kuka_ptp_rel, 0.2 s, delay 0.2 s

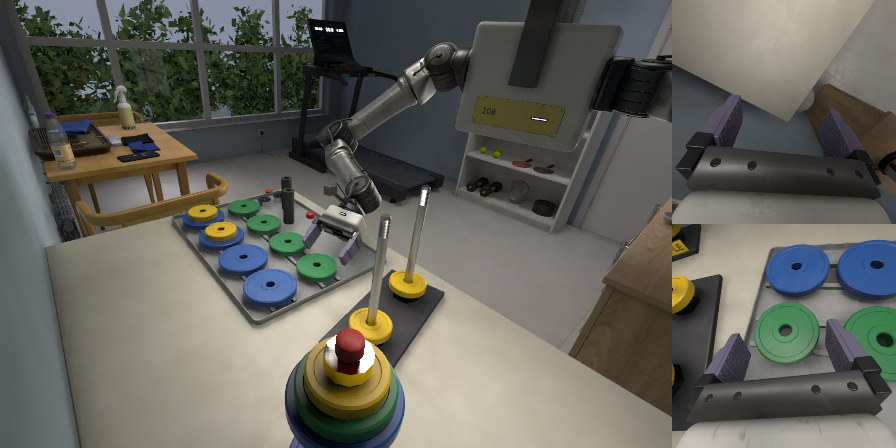R joints 35 43 -64 106 -7 -54 -107, 573 -211 55, 87 5 -50, 6 -100 0, 94. L joints 84 51 -72 78 95 -94 -52, 607 348 307, 5 -25 -97, -98 -18 0, 94. Torso joints 384. Base. Camera 1082 203 479, -70 -53 -48, -63 78 6

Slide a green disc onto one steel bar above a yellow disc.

R: PTP_REL {A1 0.28, A2 -0.74, A3 -0.09, A4 -1.93, A5 -0.14, A6 1.19, A7 0.06}
